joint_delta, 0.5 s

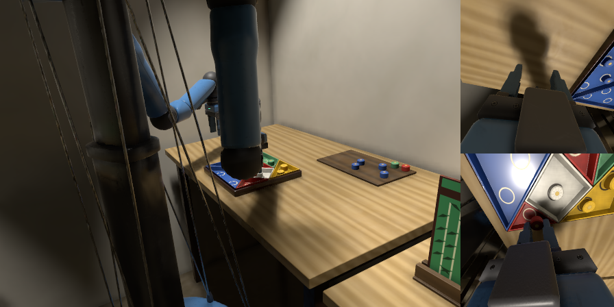R joints -27 -19 127 0 -109 -33, 286 -113 67, 0 -1 -100, 86 -50 0, 25. L joints 0 19 93 0 -112 -26, 541 219 109, 0 0 -100, -43 -90 0, 60. Torso joints 716. Base. Camera -586 -640 485, 77 55 -33, 55 -83 -9

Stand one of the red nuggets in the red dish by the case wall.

R465487506505506537498 L500500501500500500500 B500500500
